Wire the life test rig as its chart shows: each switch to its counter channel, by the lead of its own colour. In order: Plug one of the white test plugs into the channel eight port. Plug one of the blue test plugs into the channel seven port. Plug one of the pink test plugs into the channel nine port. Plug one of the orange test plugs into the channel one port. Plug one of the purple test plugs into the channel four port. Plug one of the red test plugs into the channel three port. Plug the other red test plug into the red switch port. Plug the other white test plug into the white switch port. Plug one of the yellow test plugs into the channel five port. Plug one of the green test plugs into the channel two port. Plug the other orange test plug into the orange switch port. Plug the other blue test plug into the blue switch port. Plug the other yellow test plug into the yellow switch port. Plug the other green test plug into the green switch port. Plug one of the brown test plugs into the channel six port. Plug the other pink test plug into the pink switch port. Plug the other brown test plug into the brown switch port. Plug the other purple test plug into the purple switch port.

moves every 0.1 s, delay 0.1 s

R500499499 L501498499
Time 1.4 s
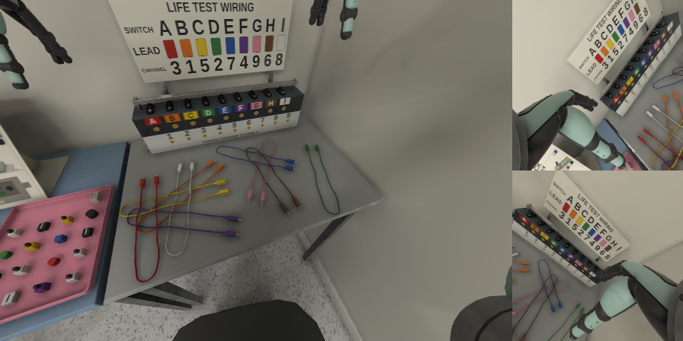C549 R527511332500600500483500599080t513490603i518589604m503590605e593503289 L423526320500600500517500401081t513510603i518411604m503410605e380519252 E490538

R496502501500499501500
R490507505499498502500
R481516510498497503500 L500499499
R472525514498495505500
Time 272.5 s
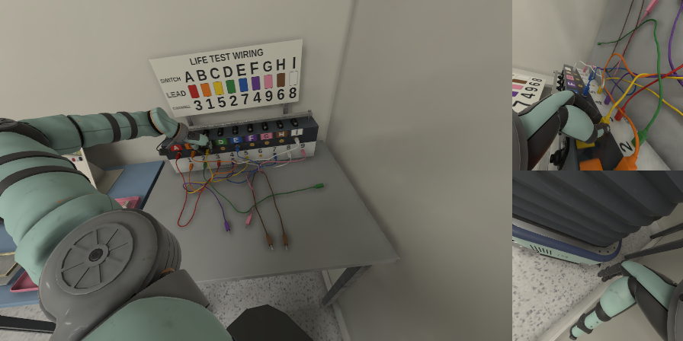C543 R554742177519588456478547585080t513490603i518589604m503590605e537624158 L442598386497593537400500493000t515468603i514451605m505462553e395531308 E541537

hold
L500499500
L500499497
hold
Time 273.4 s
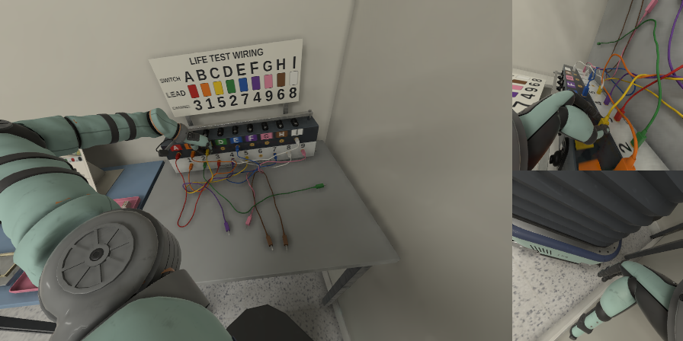C543 R554742177519588456478547585080t513490603i518589604m503590605e538624157 L441598385497593538400499493002t514470603i513448606m505462553e394531306 E541537

L501498499t501502500i500499500
Lt501505500i500497499m500500501
Lt499506500i499496499m500499503
Lt499504501i500498500m500501504
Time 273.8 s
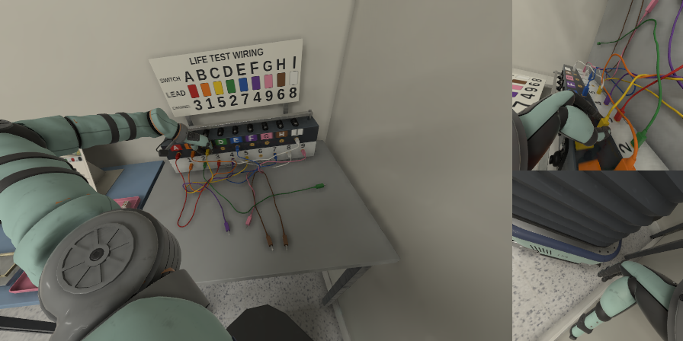C543 R554742177519588456478547585080t513490603i518589604m503590605e538624157 L442598385497593537400499493007t514473604i513446605m505462553e394531306 E541537

Li500499500m500502507
L500497498m500501505
L502489493t499500500m500499503
L507482488500502500500t499497500i499502500m500500503
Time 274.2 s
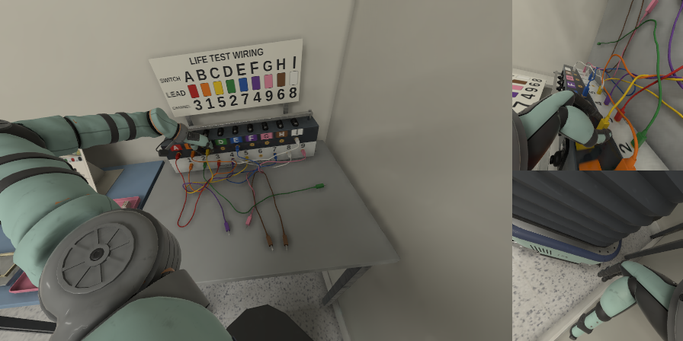C543 R554741177519588456478547585080t513490603i518589604m503590605e538624157 L442597384497593537400499493010t513476604i513445605m505463560e394531306 E541537

L523487484500508500500t500495500i500503500
L540497482500514500500i500504500
L549503484500518500500t500496500i500504500
L551505485500518500500t499496500i500504500
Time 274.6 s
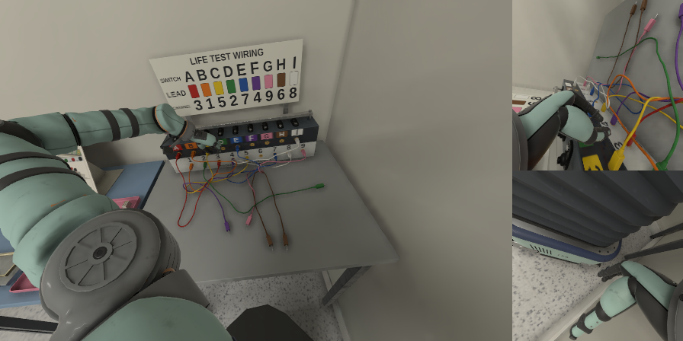C543 R554742177519588456478547585080t513490603i518589604m503590605e538624157 L454594378502593538400499508004t513472604i513448605m505464562e394530306 E541537

L551505485500518500500i500504500
L550504485500518499500t500496499i500504499
L550504485500518499500t502484494i503516494m500500498
L550505484501518499500t501497499i501503499m500500499
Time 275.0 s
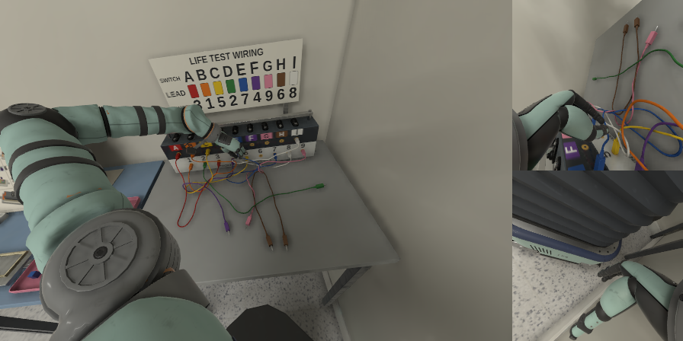C543 R554742177519588456478547585080t513490603i518589604m503590605e537624157 L476597372512593536406499534000t513468604i514453605m505464563e402530316 E541537

L550505484501518499500t501488495i502511495m500500498
L550505485500518500500t500495498i500504498m500500497e535499527
L550504485500518500500t500501500i499499500
L550504486501518499500i500498501m500500497
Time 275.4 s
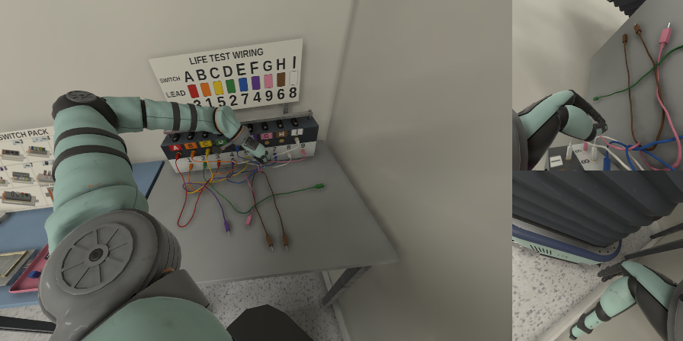C543 R554741177519588456478547585080t513490603i518589604m503590605e537624157 L499600365522592531419499559000t513464603i514456604m505463560e415530328 E541537

L549505485500518499500m500500497
L549504485500518499500t501495499i501504499m500500498
L549505485501518499500t502484493i503515493
L550507485501518499500t504475487i505524486m500500499
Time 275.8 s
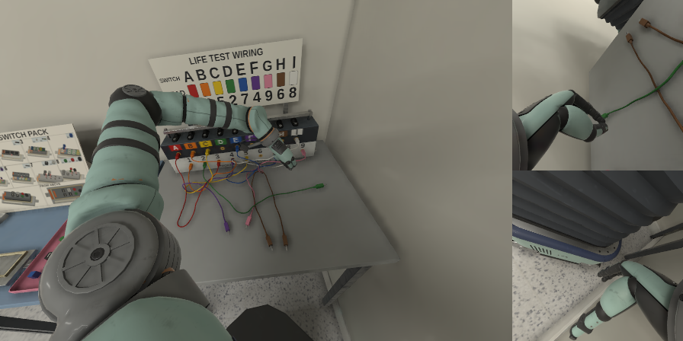C543 R554741177519588456478547585080t513490603i518589604m503590605e537624157 L521603359530592524439500579000t513465603i514455604m506463557e433532338 E541537

L548512486500517499500t500505502i499496502m500500506
L544517487500515499500t501503501i500497501m500500505
L530518491501510500500t500507502i499495502m500500503e536514503
L514515495501505500500t500504501m500500502e521509501
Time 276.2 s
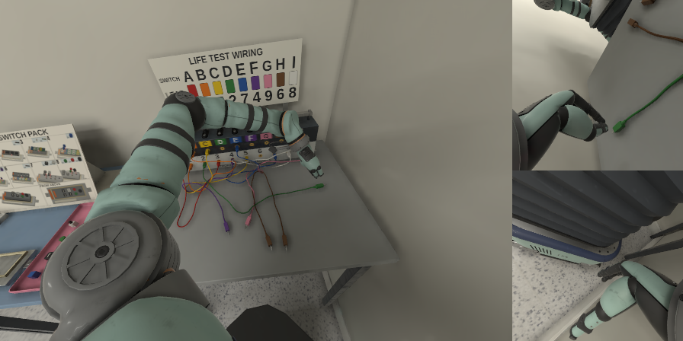C543 R554741177518588456478547585080t513490603i518589604m503590605e537624157 L541609353536592515460500592000t513466604i514454605m506464561e455539343 E541537

L504509498i500498501
L500505499
L499502499i500501500
hold
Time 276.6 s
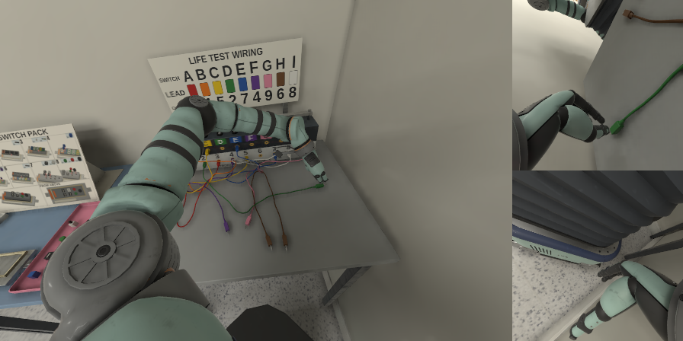C543 R554741177519588456478547585080t513490603i518589604m503590605e537624157 L543614352536592515462500593000t512469604i514451606m506464562e461542343 E541537

Lt500499500i500502499
hold
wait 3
L499499500
hold
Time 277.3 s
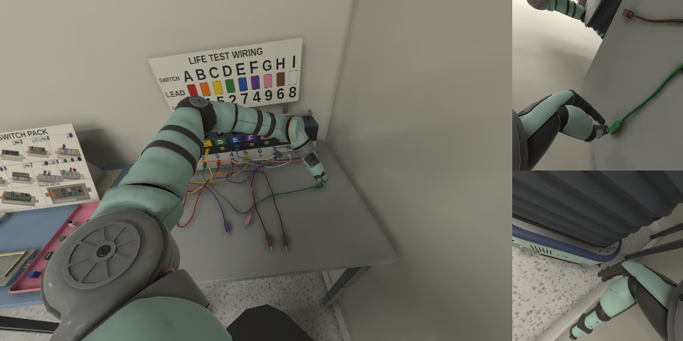C543 R554741177519588456478547585080t513490603i518589604m503590605e537624157 L543614352536592515462500592000t512468604i514453605m506464562e460542343 E541537

hold
hold
L501502499500501500500
L502505500
L501507500
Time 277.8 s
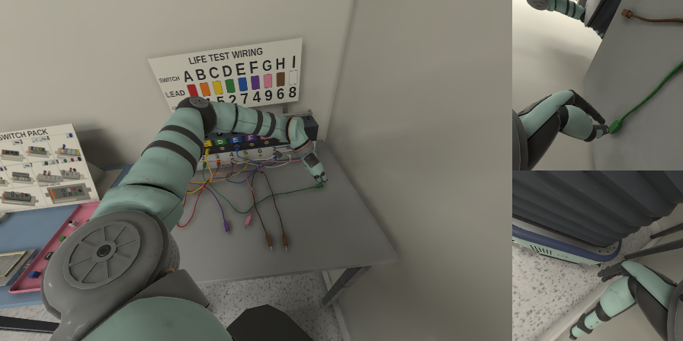C543 R554741177519588456478547585080t513490603i518589604m503590605e537624157 L543615353536592515463500593000t512468604i514453605m506464562e461543343 E541537

L501506500
L500503499
L500501499t500504500i499496500
Lt500509500i499491500
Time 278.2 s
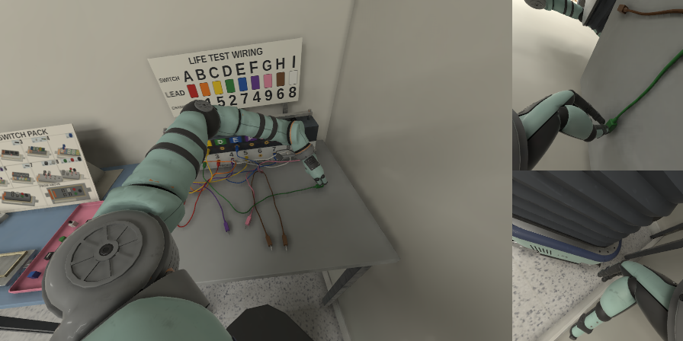C543 R554741177519588456478547585080t513490603i518589604m503590605e537624157 L544618353536592515463500593000t512468604i514453605m506464562e462545343 E541537

Lt500510500i499490500
hold
hold
hold
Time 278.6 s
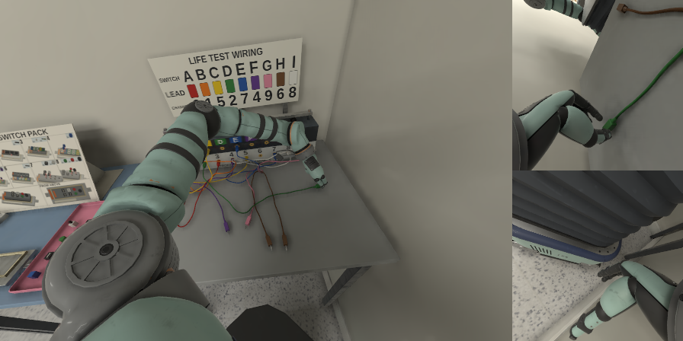C543 R554741177519588456478547585080t513490603i518589604m503590605e537624157 L544618353536592515463500593011t512477604i513444605m506464562e462545343 E541537

L499499499
L499503499
L499507499
L500507499
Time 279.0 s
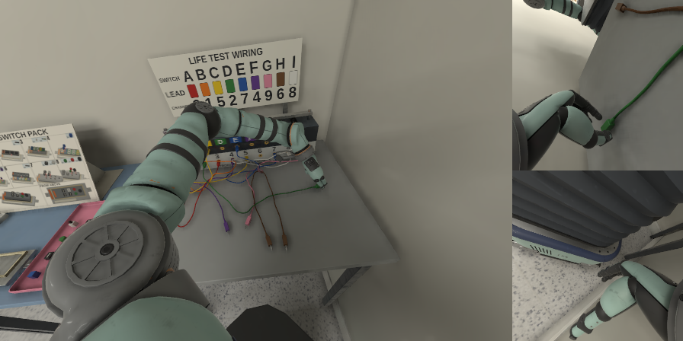C543 R554741177519588456478547585080t513490603i518589604m503590605e537624157 L544619353536592515463500593013t512479604i513443605m506464562e462545343 E541537

L500503499
L500500499
hold
Lt500495500i500504500
hold
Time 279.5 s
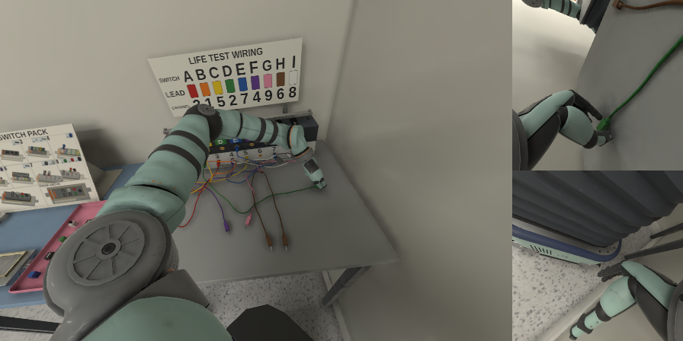C543 R554741177519588456478547585080t513490603i518589604m503590605e537624157 L544621353536592515463500593013t512479604i513443605m506464562e463547343 E541537

Lt500495500i500504500
Lt500495500i500504500
Lt500496500i500504500
Lt500496500i500504500
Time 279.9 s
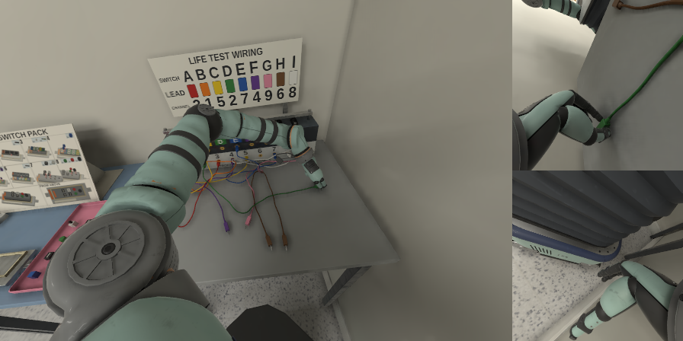C543 R554741177519588456478547585080t513490603i518589604m503590605e537624157 L544621353536592515463500593005t513473604i513447605m506464562e463547343 E541537

Lt500499500
L499499499t501496499i501504499
Lt501492497i501507497m500500498
Lt501489496i502510496m500500497
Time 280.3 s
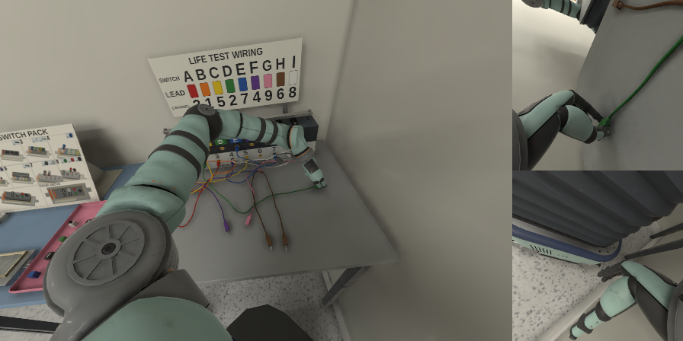C543 R554741177519588456478547585080t513490603i518589604m503590605e537624157 L544621353536592515463500593002t513471605i513450605m506464562e463547343 E541537

hold
Li502510497m500500497
Lm500500497
hold
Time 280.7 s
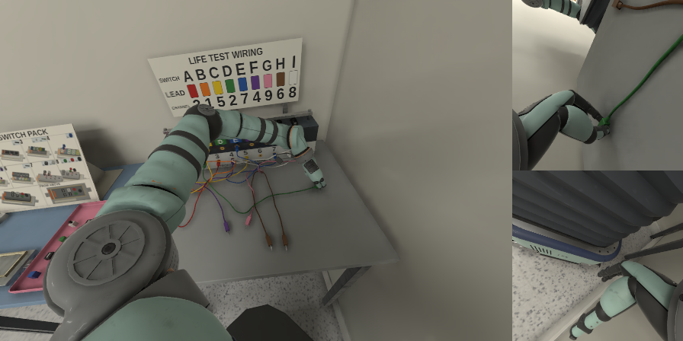C543 R554741177519588456478547585080t513490603i518589604m503590605e537624157 L544621353536592515463500593001t513470604i514450605m506463559e463547343 E541537

Lm500500497
L500495499t502485495i502515494
L500490499t502483494i503517493m500500497
L499481499t502483493
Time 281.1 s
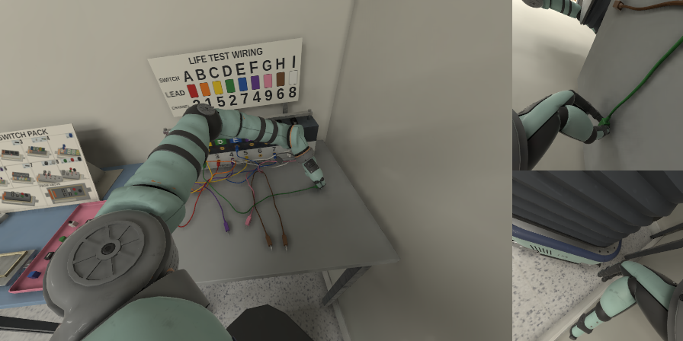C543 R554741177519588456478547585080t513490603i518589604m503590605e537624157 L544620353536592515463500593000t513470604i514450605m506463556e463547343 E541537

L497472500i502518492m500499498
L493464500500497500500
L488456502500494500500
L481455504500491500500t507486495i493517492
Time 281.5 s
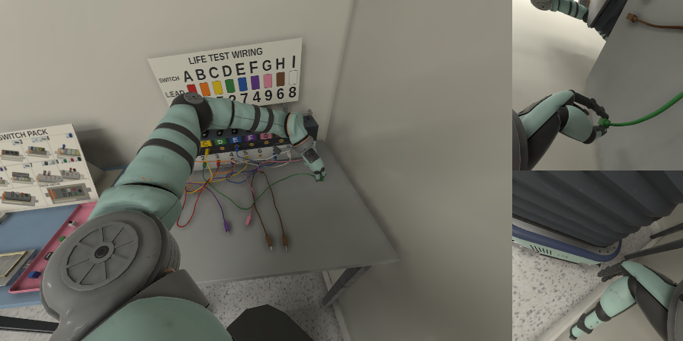C543 R554741177519588456478547585080t513490603i518589604m503590605e537624157 L542608353536592516460500591000t509466602i524453604m506462553e459540343 E541537

L474459505500489500500t506487495i492512494m500500499
L469468506500487500500
L466480507499485499500t507485495i497516493
L465490508499484500500
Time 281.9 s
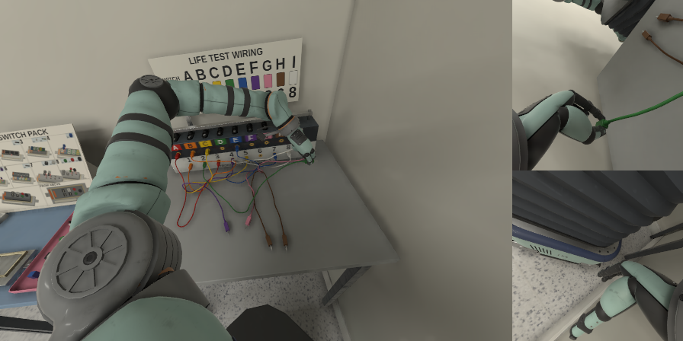C543 R554741177519588456478547585080t513490603i518589604m503590605e537624157 L530592356533592523444499583000t508467603i515450605m506462552e444529340 E541537

L464495509500483500500t506484494i502519492
L464498508500483500500
L464498508500484500500t503483493
L464498508500484500500
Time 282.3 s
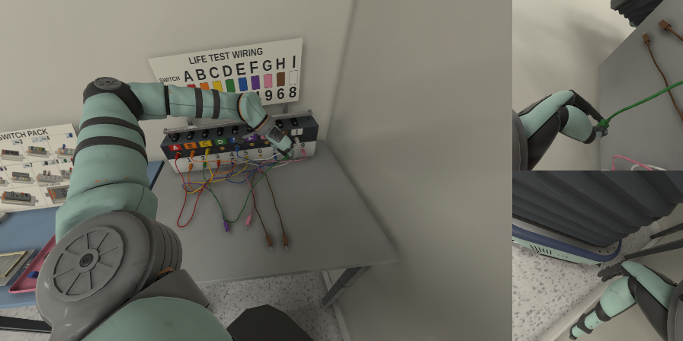C543 R554741177519588456478547585080t513490603i518589604m503590605e537624157 L514591361526592530424500565000t509469604i513451605m506462552e427527334 E541537

L465499508500484500500
L465499508500484500500
L465498508500483501500t502483493
L465498508500483501500
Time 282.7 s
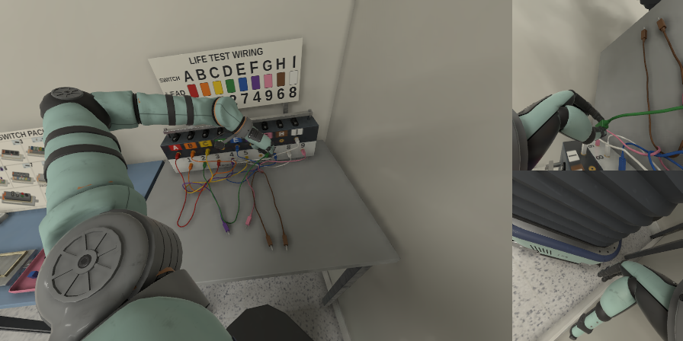C543 R554741177519588456478547585080t513490603i518589604m503590605e537624157 L498591365518591536410500544000t507469603i514451605m506462552e414528326 E541537

L465498508500484500500
L464499508500484500500
L464499508500483500500
L465498508500483500500e480507479
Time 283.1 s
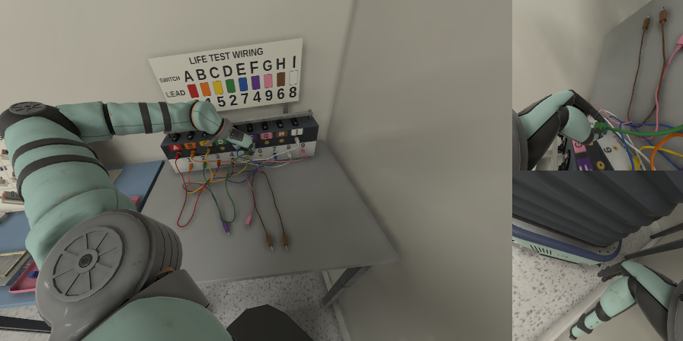C543 R554741177519588456478547585080t513490603i518589604m503590605e537624157 L482591370509592539402501520000t501467602i514453604m506462552e403530317 E541537

L465498508500484501500
L465499508501484501500
L465500508501483500500
L469503509500485500500
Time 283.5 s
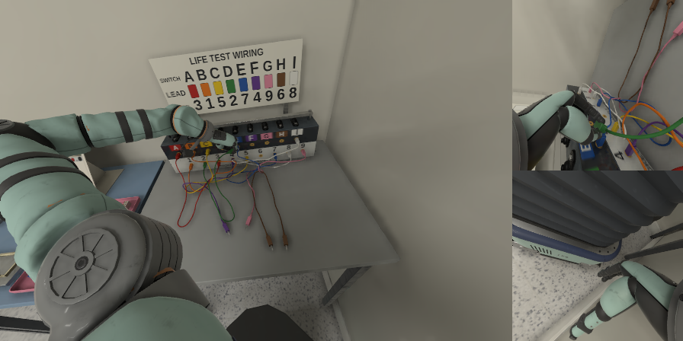C543 R554742177519588456478547585080t513490603i518589604m503590605e537624157 L466592374499591541400500495000t500467602i514454604m506462552e395532308 E541537

L476508511500489501500t514484495
L484510512500493501500
L493509510
L498506507501499500500
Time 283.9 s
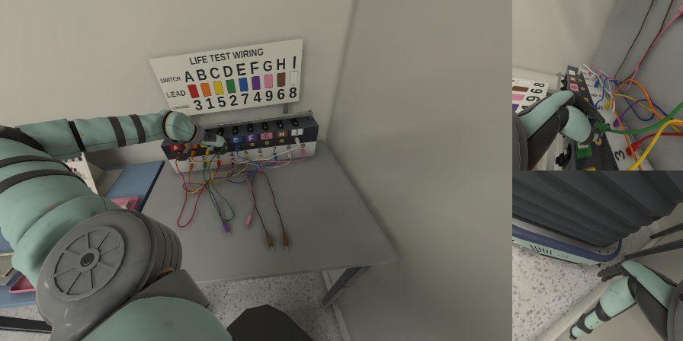C543 R554742177519588456478547585080t513490603i518589604m503590605e538624157 L457596379492592540402500481000t502467602i514454604m506462552e393532305 E541537

L500503503
L500501501
hold
hold
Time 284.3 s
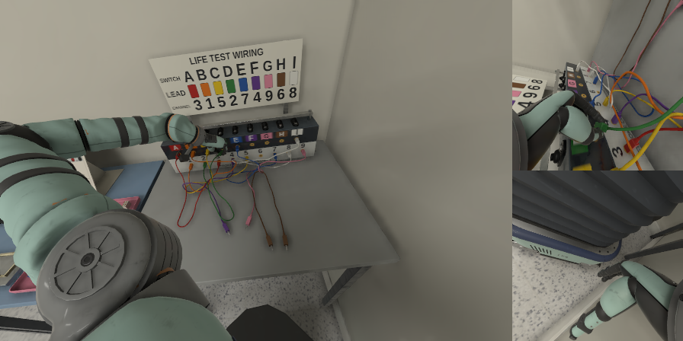C543 R554742177519588456478547585080t513490603i518589604m503590605e537624157 L457598381492591540402501480000t502468603i514454604m506462552e394532307 E541537

Lt510483494i502515493
hold
hold
hold
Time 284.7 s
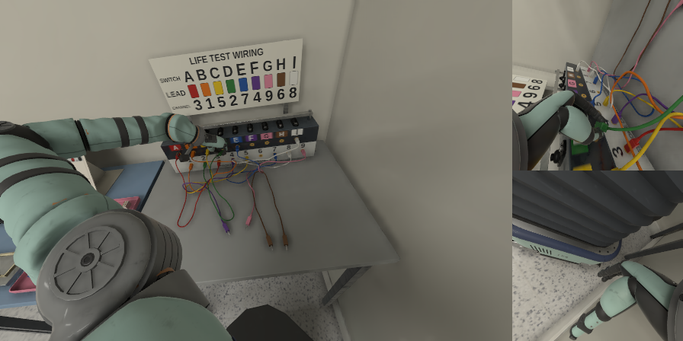C543 R554742177519588456478547585080t513490603i518589604m503590605e537624157 L457598381492591540402501480000t503468602i516454604m506462552e394532307 E541537

hold
L501498498
hold
L501497499
hold
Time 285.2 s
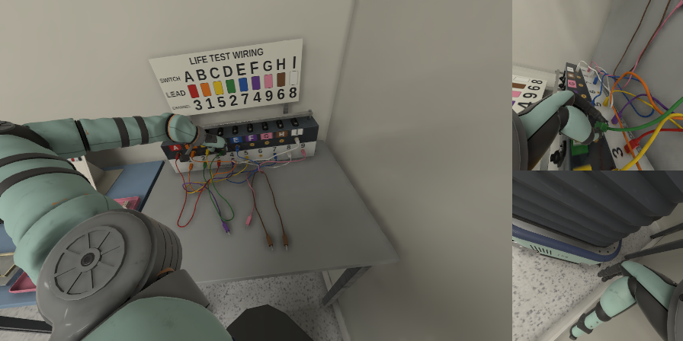C543 R554742177519588456478547585080t513490603i518589604m503590605e537624157 L457598381492591540402501480000t503468602i516454604m506462552e395532307 E541537

hold
Lt509485495i501514494
Lt508487496i500512495
Lt508489497i499510496
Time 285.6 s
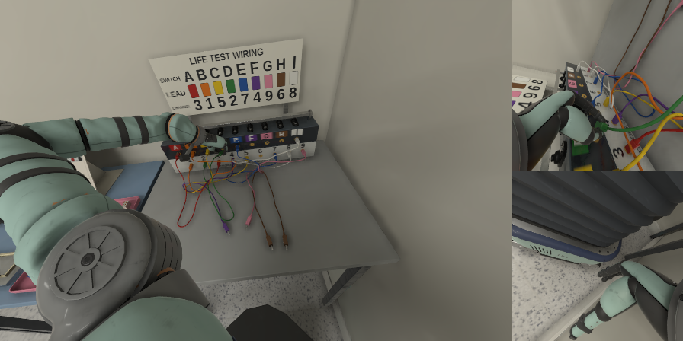C543 R554742177519588456478547585080t513490603i518589604m503590605e537624157 L457597381492591540402501480000t503467602i516454604m506462552e395532307 E541537

Lt508490498i499509497
Lt508490498
Li501509496
Lt506490497
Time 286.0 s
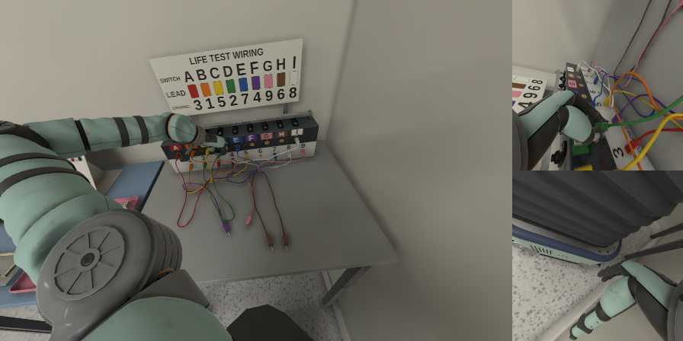C543 R554742177519588456478547585080t513490603i518589604m503590605e537624157 L457597381492591540402501480000t504469603i514452605m506462552e395532307 E541537

Lt505490497i501509496
Lt504490497
hold
L501498498500498500500
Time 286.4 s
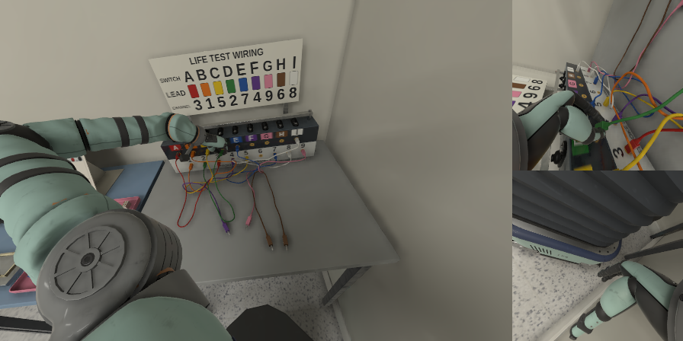C543 R554742177519588456478547585080t513490603i518589604m503590605e537624157 L457597381492591540402501480000t505469603i514452605m506462552e395532307 E541537

L501498498499494500500t504491497i501509497
L501499499499490500500
L502499499499487501500
L502499498499485501500t504491498
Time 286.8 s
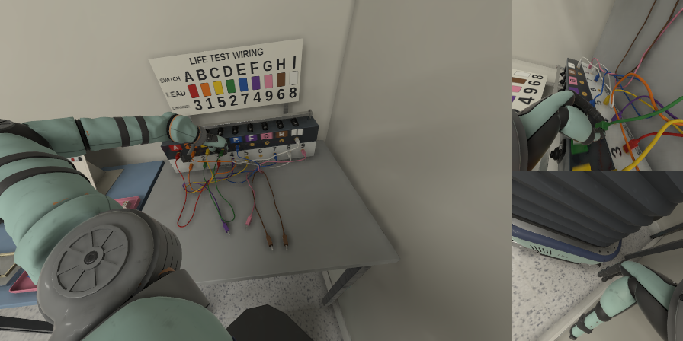C543 R554742177519588456478547585080t513490603i518589604m503590605e538624157 L457598381489592538404500472000t505469603i514452605m506462552e395531307 E541537

L502499499499484500500
L500497500500485500500e498509501
L500497499500488500500e493524498
L501498498500491500500e493531498
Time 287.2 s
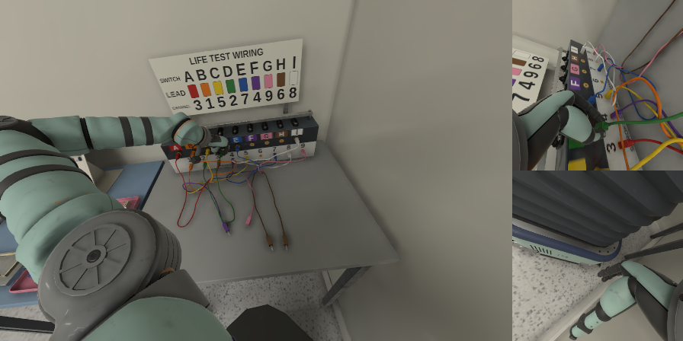C543 R554742177519588456478547585080t513490603i518589604m503590605e537624157 L457598381480592534413499451000t505469603i515452605m506462552e395532308 E541537

L502499498500492500500e496531499
L503499499500495499500e499520501
L503499499500498499500
L501497499500499500500
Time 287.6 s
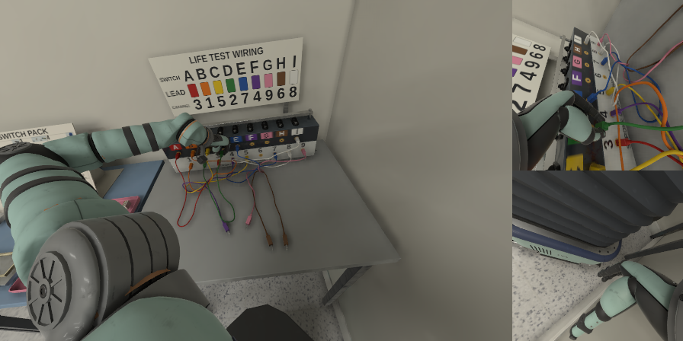C543 R554741177519588456478547585080t513490603i518589604m503590605e537624157 L457598380477592531419499441000t505469604i515452605m506462552e393544308 E541537

hold
hold
hold
L500498500502500500500e498509498
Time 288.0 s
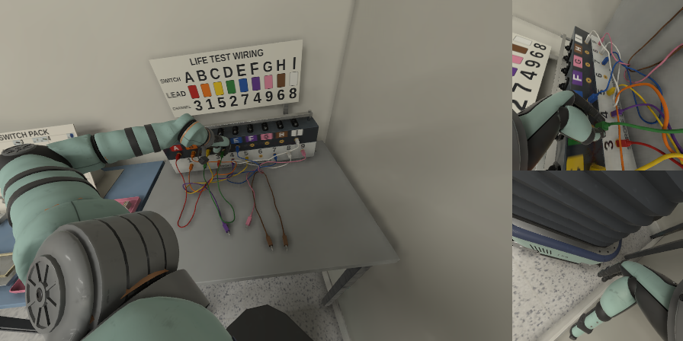C543 R554742177519588456478547585080t513490603i518589604m503590605e538624158 L458599381477592530420499440000t505469604i515452605m506462552e394544308 E541537

L500498501504499500500e498514497
L500497501504499500500e499511498
L500497501503500500500
hold
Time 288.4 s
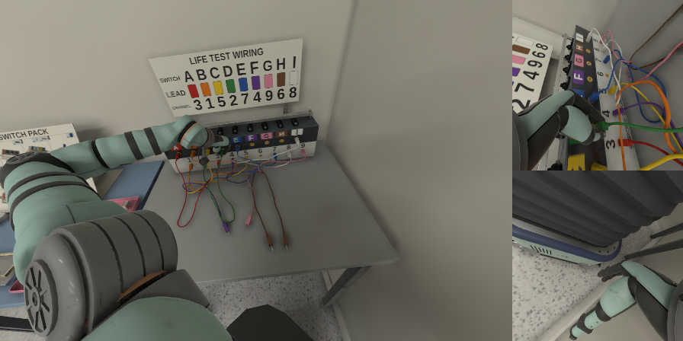C543 R554741177519588456478547585080t513490603i518589604m503590605e537624157 L457598382476591534420502440000t505469604i515452605m506462552e393547307 E541537

hold
hold
L500498495
L500498492
L501498492
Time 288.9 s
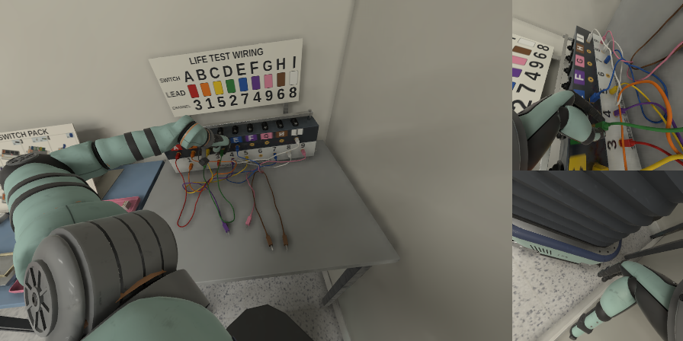C543 R554741177519588456478547585080t513490603i518589604m503590605e537624157 L457598381476591535420502440000t505469604i515452605m506462552e393548307 E541537

L501498493
hold
hold
hold
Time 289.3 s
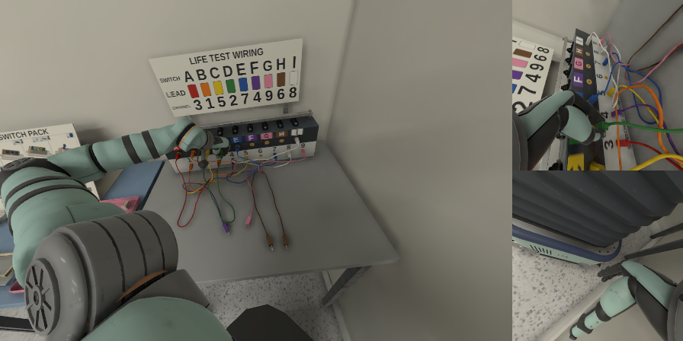C543 R554741177519588456478547585080t513490603i518589604m503590605e537624157 L458598379476591535420503440000t505469604i515452605m506462552e392549305 E541537

L500498504
L500498509
L500498508
L500498505501501500500
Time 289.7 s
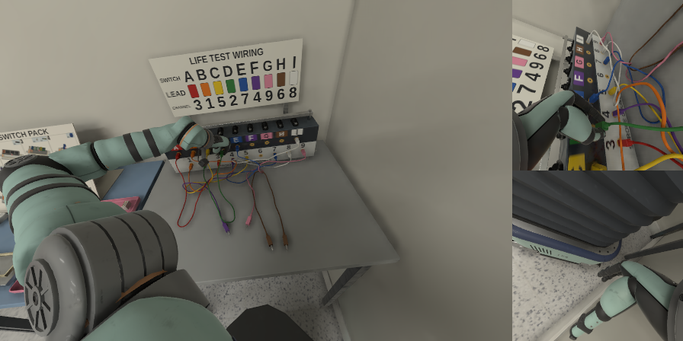C543 R554741177519588456478547585080t513490603i518589604m503590605e537624157 L458598381476591535420502440000t505469604i515452605m506462552e393548307 E541537

L499497503
L499497502
hold
hold
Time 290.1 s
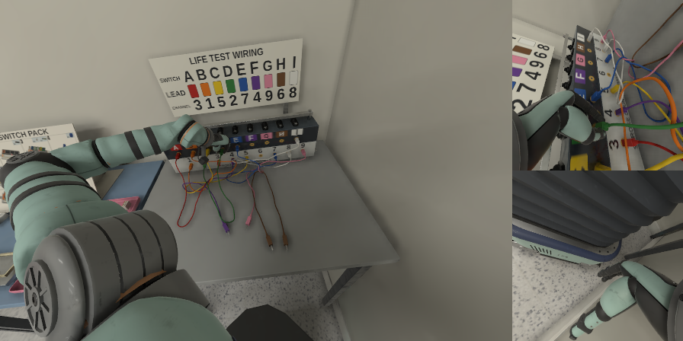C543 R554741177519588456478547585080t513490603i518589604m503590605e537624157 L457598383477590536420503441000t505470604i515452605m506462552e393547308 E541537

hold
L501499500499507501500
L500500500499515501500
L498499500500517501500e499494498
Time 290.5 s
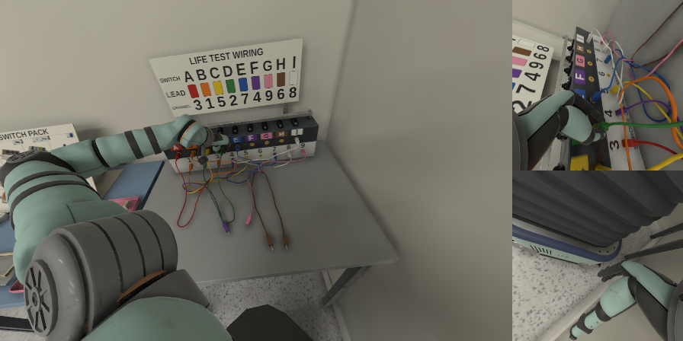C543 R554741177519588456478547585080t513490603i518589604m503590605e537624157 L457598383478591536417502444000t505470604i515453605m506462552e393547308 E541537

L498498500500517501500e499490498
L499498500500518500500e502488502
L499498500500518500500
L499498501500517501500e503493504
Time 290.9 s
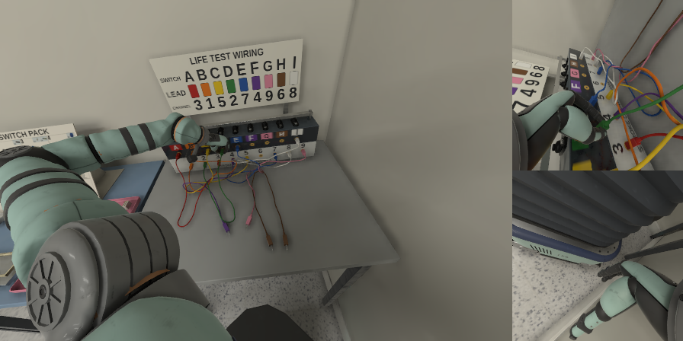C543 R554741177519588456478547585080t513490603i518589604m503590605e538624157 L457598384487591540405501468000t507470604i515452605m506462552e393543307 E541537

L500498501500516501500
L500498500500510500500e504494505
L500498500500504500500
hold
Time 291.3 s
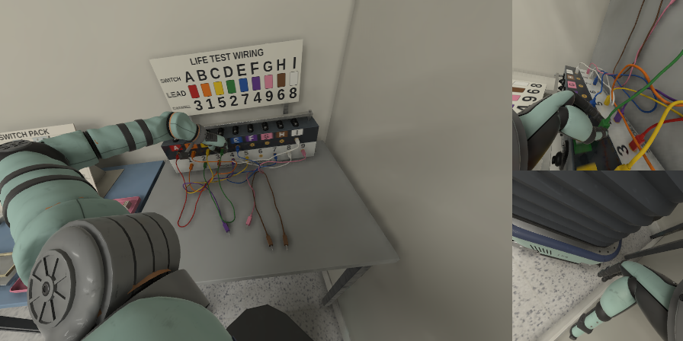C543 R554742177519588456478547585080t513490603i518589604m503590605e538624157 L457598384495591542401500488001t509471604i514452605m506462552e394541308 E541537

hold
L502499500501496500500t499486495i501511496m500500501
L503500501502492500500t498477490i502520491e501491500
L502499503501494500500t500470485i504526485
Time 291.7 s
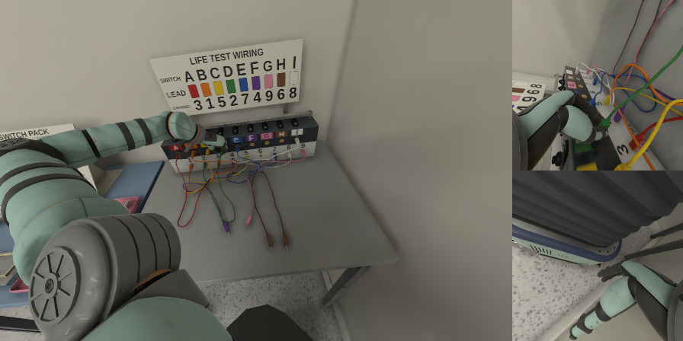C543 R554742177519588456478547585080t513490603i518589604m503590605e538624157 L457598384494590543401500486001t509471604i514452605m506462552e394540308 E541537

L501499506t500471485
L500499509i502525486e506493507
L500500511t503472487i503525486e506492507
L499500513t503473487e506493507
